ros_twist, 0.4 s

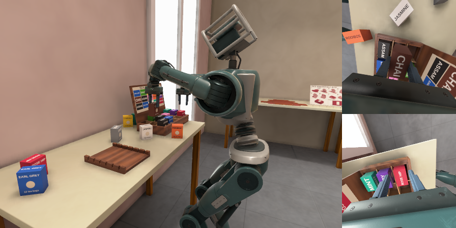R 448 -459 152, 0 -1 -100, -100 2 0, 51. L 514 -94 187, 0 0 -100, 100 -4 0, 43. Base. Camera -94 975 405, 40 -89 -22, -91 -42 2

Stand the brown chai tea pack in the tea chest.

right_twist: {linear: {x: 0.000, y: 0.000, z: 0.000}, angular: {x: 0.00, y: 0.00, z: 0.00}}
right_gripper: {position: 0.051}
left_twist: {linear: {x: 0.003, y: -0.021, z: -0.021}, angular: {x: 0.00, y: 0.01, z: 0.03}}
left_gripper: {position: 0.042}
cmd_vel: {linear: {x: 0.000, y: 0.000}, angular: {z: 0.000}}
